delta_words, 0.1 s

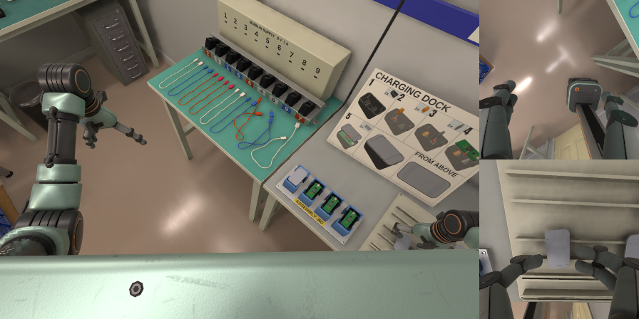R 544 803 126, 1 100 -1, 77 -2 -64, 44, tips 0 -31 130, 12 29 131, -12 29 131. L -367 595 383, 0 100 0, 100 0 1, 126, tips 0 75 145, 12 -74 147, -12 -74 147. Base. Camera 1645, 0 88 47, 100 0 0

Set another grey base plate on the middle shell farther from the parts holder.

R left 1 down 5 tipaway 0 open 1t500500500i500500500m500500500 L right 0 B500500500
